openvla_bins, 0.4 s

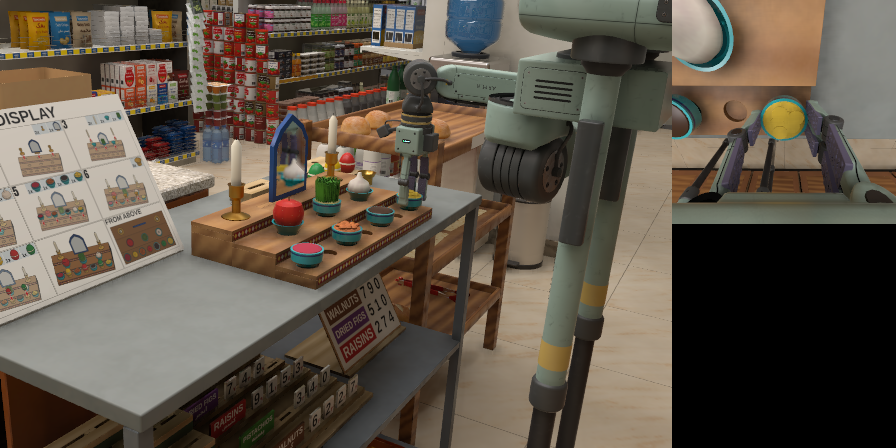R 157 -63 1559, -5 95 31, 50 -24 83, 53. Base. Camera 475, 5 -95 -31

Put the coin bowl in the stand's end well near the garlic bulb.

128 128 128 128 128 128 135 128 128 128
